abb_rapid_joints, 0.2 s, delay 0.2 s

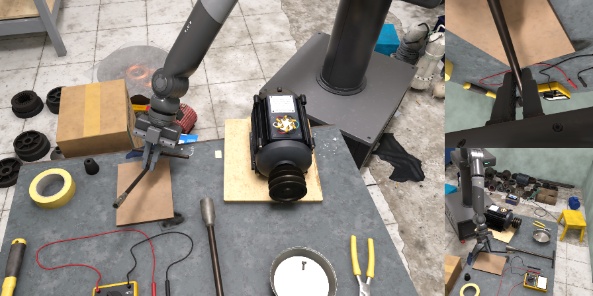R joints 14 89 -7 54 -96 -17 66, 847 -202 101, 59 5 -81, -34 92 -19, 10. Camera 1180 293 871, -50 -38 -78, -59 81 -1
MoveAbsJ [14.5,88.7,-7.0,53.6,-96.3,-17.3,65.8], vmax, fine, tool0;
g_MoveTo 9.9;

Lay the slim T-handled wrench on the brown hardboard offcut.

MoveAbsJ [13.9,92.1,-7.4,49.6,-96.3,-17.2,67.1], vmax, fine, tool0;
g_MoveTo 0.0;
